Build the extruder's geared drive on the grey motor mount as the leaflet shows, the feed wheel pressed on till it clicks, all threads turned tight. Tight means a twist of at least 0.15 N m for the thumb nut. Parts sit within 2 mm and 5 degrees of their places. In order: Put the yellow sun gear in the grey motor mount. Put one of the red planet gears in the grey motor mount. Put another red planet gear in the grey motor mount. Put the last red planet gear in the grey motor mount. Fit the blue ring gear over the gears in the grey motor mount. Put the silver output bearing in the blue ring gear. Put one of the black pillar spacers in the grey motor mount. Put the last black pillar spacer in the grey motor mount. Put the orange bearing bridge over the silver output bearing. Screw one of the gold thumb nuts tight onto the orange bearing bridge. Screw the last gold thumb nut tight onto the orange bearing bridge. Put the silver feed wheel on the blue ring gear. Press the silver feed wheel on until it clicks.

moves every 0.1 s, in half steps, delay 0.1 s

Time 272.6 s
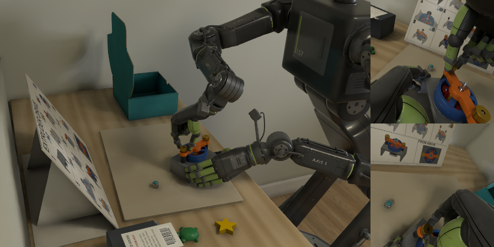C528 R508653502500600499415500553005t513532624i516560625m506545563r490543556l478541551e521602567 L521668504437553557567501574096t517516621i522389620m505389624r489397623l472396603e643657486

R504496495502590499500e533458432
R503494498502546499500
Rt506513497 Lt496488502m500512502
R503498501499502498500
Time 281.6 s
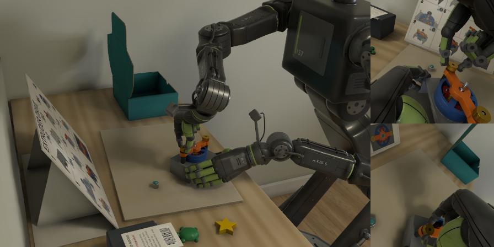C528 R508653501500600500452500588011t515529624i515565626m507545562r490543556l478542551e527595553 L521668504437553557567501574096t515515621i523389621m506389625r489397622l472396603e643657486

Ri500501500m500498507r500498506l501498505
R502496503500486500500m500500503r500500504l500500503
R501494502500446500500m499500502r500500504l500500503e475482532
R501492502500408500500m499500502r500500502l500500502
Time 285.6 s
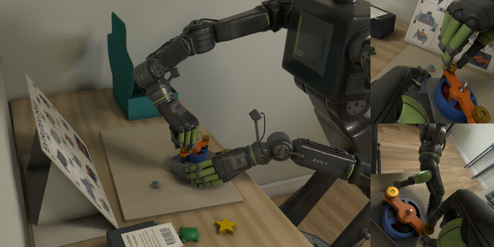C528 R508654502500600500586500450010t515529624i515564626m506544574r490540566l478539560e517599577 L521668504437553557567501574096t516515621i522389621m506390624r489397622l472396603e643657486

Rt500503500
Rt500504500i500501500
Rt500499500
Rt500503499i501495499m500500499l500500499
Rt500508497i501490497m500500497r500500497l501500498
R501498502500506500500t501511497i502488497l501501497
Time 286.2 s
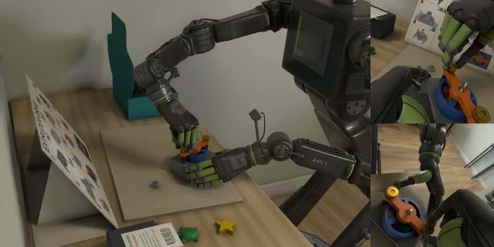C528 R508654502500600500586500450007t515532624i516564625m506544574r490540566l478539559e517599577 L521668504437553557567501574096t516515621i522389621m506390624r489397622l472396603e643657486

R501498502500544500500m500500497r500500497
R498498501501584502500m500500497r500500497l501500497e484506591
R499498503500596500500i501490497m500500497r500500497l500500498
R499498503498590501500m500500497r500500497l500500498
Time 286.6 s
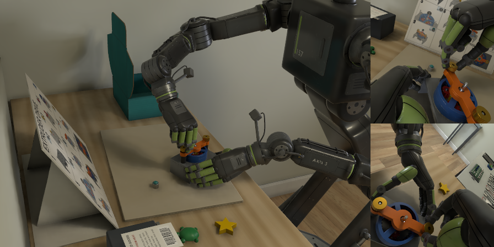C528 R508654502500600501559501419005t516533624i516563625m506544570r490540562l479539556e515600587 L521668504437553557568501574096t516515621i523389621m506390624r489397622l472396603e643657486

R498500501499584503500m500500497r500500497l500500498e491476553
R499498498500578500500
R499498498500574500500m500500497r500501498l500501498e498488523
R500500500500574500500
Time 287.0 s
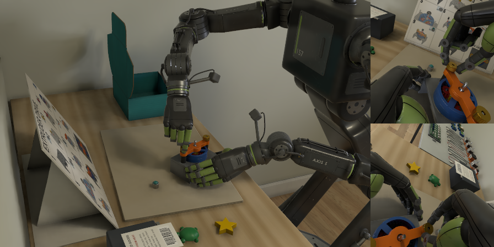C528 R508654502500600501496501400006t516533624i516562625m507544566r491540558l479540553e513596601 L521668504437553557568501574096t516515621i523389621m506390624r489397622l472396603e643657486

R500500500500576500500t500511496m500500497
R500500500500578500500i501491497m500501498r499501499l500501499
R499500498501588502500
R499498498501600502500
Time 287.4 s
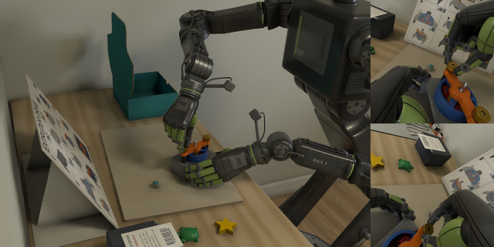C528 R508654502501600500440501420006t516532624i516561625m507545563r490541557l478541552e514599598 L521668504437553557568501574096t516515621i523389621m506390624r489397622l472396603e643657486

R499498498501608502500t500511497i501492498m500500499r500501499l500501499
R499498498501612502500e518526413
R499498498501612502500
R502500499503610501500e531518400
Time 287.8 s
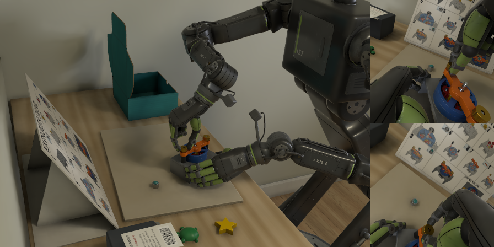C528 R508654502500600499401500488007t514531624i516560625m507545562r490542556l478542551e518605581 L521668504437553557568501574096t516515621i523389621m506389624r489397622l472396603e643657486

R503500501503610501500e528486402
R503498501503610501500t504513497r500501500e526458403
R503496501503610501500e529450408
R503496501502610499500e534450412
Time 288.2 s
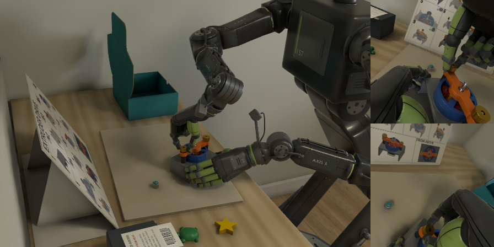C528 R508654501500600499417500556006t513532624i516561625m507545562r490542556l478542551e522602566 L521668504437553557568501574096t516515621i523389621m506389624r489397622l472396603e643657486

R503496501502582499500e530464439
R503496501502538499500
R501496502 Li497514504
hold
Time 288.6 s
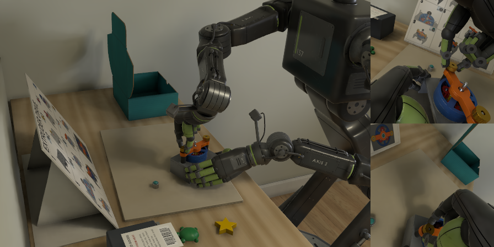C528 R508654501499600500452499588006t514533624i516562625m507545562r490543556l478542551e527595553 L521668504437553557568501574096t516515621i523389621m506389624r489397622l472396603e643657486

Rt504510497
Rt501505499i500496499
Rt499500500i500501500
Rt499498500i500502500
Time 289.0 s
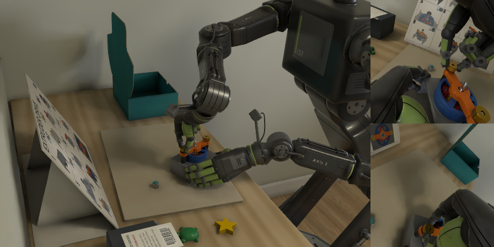C528 R508654501500600500452500588007t514532624i516564626m507545562r490543556l478542551e528595553 L521668504437553557568501574096t516515621i522389621m506389624r489397622l472396603e643657486

Rt500496500i500504500
Rt501494500i500505500m500499503r500499502l500499502
Ri500503500m500499506r500497504l500499503
Rr500498506l501498506
Rm500500506r500499504l501499503
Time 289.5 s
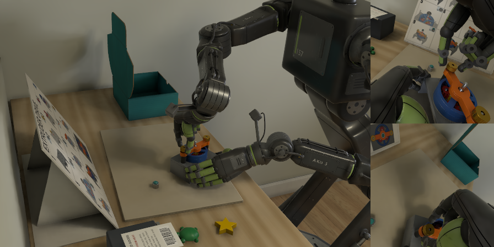C528 R508654501500600500452500588015t515526624i516568626m507544567r490540559l478541553e528595553 L521668504437553557568501574096t516515621i522389621m506389624r489397622l472396603e643657486

R501498502498472501500i499500500m500500506l501498503
R501494502498430501500r500500502l501499503
R500492504500402500500
R499492506500394500500m499500501r500500502l500500502
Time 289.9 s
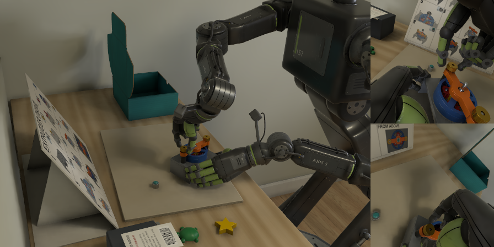C528 R508653501499600500432500573015t515526624i515568626m507544573r490540563l479539557e524593558 L521668504437553557568501574096t516515621i522389621m506389624r489397622l472396603e643657486

R499494503500394500500r500500502
R500494500500394500500m500500501r500500502l500500501 Lt500489503m499513502
R500496500500394500500m500500501
R501498502499392498500
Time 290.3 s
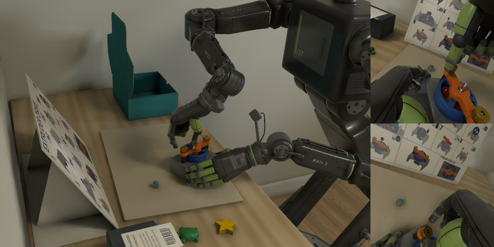C528 R508652501500600500400500502015t515526624i515568626m506543574r490540565l479539559e516588574 L521668504437553557568501574096t516515621i522389621m505390625r489397622l472396603e643657486

R501498502499392498500e483480589
R501498502500394500500
R500498500500404500500e494474558
R500498500499420498500
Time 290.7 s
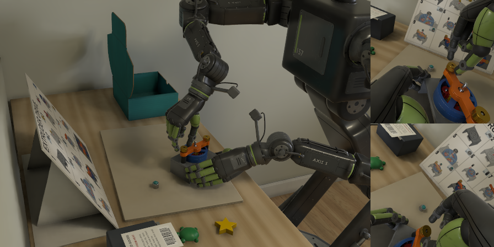C528 R508652502500600501430500428015t515526624i515568626m506543574r490540566l479539560e512584593 L521668504437553557568501574096t516516621i522389621m505389625r489397622l472396603e643656486

R499498498499430498500
R499498498499436498500
R500496500499440498500
R500496500498442501500
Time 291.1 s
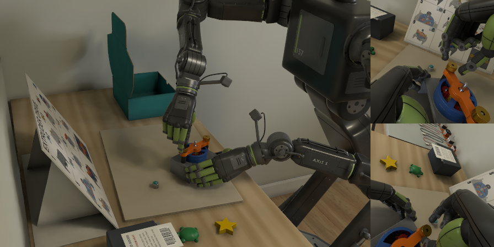C528 R508653502500600501479501402015t515526624i515568626m506543574r490540566l479539560e512580597 L521668504437553557568501574096t516516621i522389621m505389625r489397622l472396603e643656486

R502498499498440501500e502550499
R503502501500434500500e505572490
R504502502500424500500e510584468
R503502501499414498500
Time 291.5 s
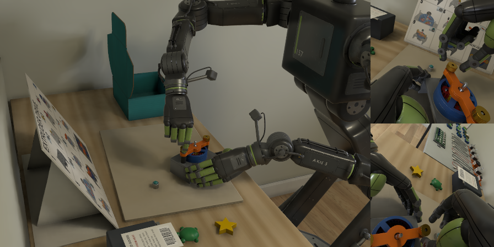C528 R508653501500600501530501405015t515526624i515568626m506543574r490540566l479539560e513593595 L521668504437553557568501574096t516516621i522389621m505389625r489397622l472396603e643657486

R504506500499404498500
R504504500498406501500
R506502501498442501500
R503498501501480502500
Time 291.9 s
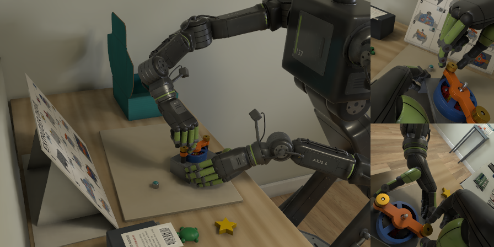C528 R508654501501600499582499443015t515526624i515568626m506543574r490540566l479539560e516598579 L521668504437553557568501574096t516516621i522389621m505389625r489397622l472396603e643657486

R499498503
hold
R499500503500500500500t500505500i500494500
R501498502
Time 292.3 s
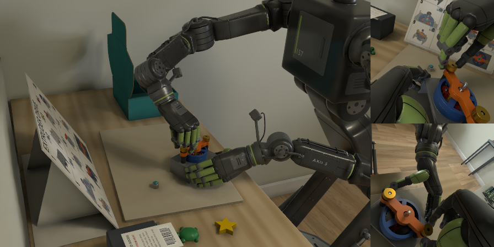C528 R508654501500600500584500446015t515526624i515568626m506543574r490540566l479539560e516598578 L521668504437553557568501574096t516516621i522389621m505389625r489397622l472396603e643657486

Rt500505500i500494500
Rt500504500i501494500
Rt501499500i501494500
Rt501502499i501497499
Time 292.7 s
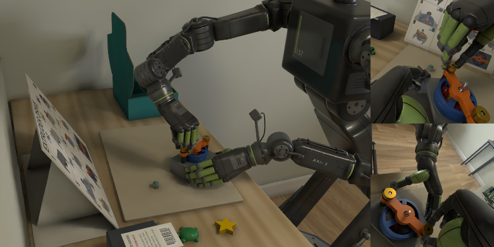C528 R508654501501600500584500446008t515530625i515562626m506543574r490540566l479539560e516598578 L521668504437553557568501574096t516516621i522389621m505389625r489397622l472396603e643657486

Rt501507498i501493497m500500499r500500499l500500499
Rt501513497i502490496m500500497r500500497l500500497
R501498502500510500500t501514496i502488496l501500497
R499500503501550502500m500500497r500500497
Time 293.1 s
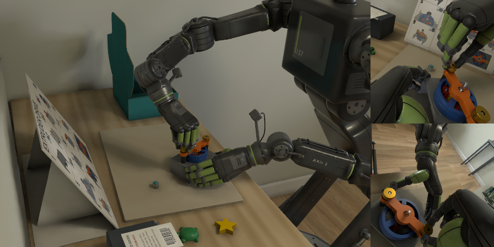C528 R508654501500600500582500443006t515531624i516560625m506544572r490540563l479539557e516598579 L521668504437553557568501574096t516516621i522389621m505389625r489397622l472396603e643657486

R500500504501586502500m500500497r500500497l501501497
R500498504500592500500t502512497m500500497e485484585
R499498503500584500500t503511497m500500497r500500497l500500498
R498498501498578501500m500500497r500500497l500500498e490458544
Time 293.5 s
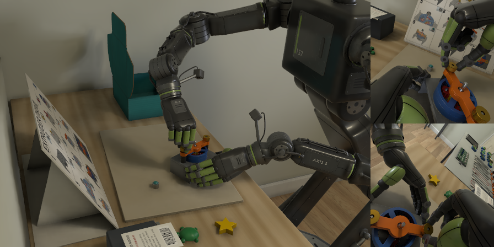C528 R508654502500600501540501408006t514532624i516560625m506544569r490540561l479540555e514597593 L521668504437553557568501574096t516516621i522389621m505389625r489397622l472396603e643657486

R500500500498574501500
R503500501500570500500m500500497r500501498l500501498e497484518
R503500501500568500500e501508509
R500500500500572500500m500500497
